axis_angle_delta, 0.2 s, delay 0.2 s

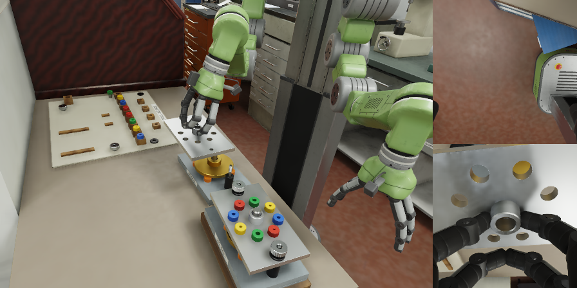R 520 54 150, 34 -10 -94, 27 96 0, 21, tips 19 -17 145, 18 19 146, -18 5 141, -18 -4 141. L 358 468 73, 0 0 -100, 0 -100 0, 126, tips 18 74 147, 18 -74 147, -18 -74 147, -18 74 147. Base. Camera 914 590 520, -57 -63 -53, -77 64 7

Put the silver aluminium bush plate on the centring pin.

right position: -3.2 4.1 -0.6; rotation: 0.03 0.73 0.68 0.7; gripper: 0.6; thumb: 0.0 3.3 -1.8; index: 0.1 -4.6 -3.0; middle: 0.0 -2.9 -1.9; ring: 0.0 2.9 -2.0
left position: -0.1 0.0 -0.1; rotation: -0.43 -0.63 -0.65 0.1
base: 0.0 0.0 0.0
